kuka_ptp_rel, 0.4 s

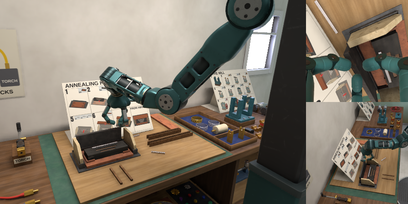R joints -30 30 76 -41 -94 -103, 544 178 921, 8 2 -100, -60 80 -3, 22, tips 0 -19 137, 17 10 136, -17 10 136. Torso joints 751. Base. Camera -322 524 1320, 82 -49 -30, -51 -86 3

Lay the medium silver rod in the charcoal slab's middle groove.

PTP_REL {A1 9.17, A2 1.76, A3 -8.96, A4 0.28, A5 8.39, A6 1.35}
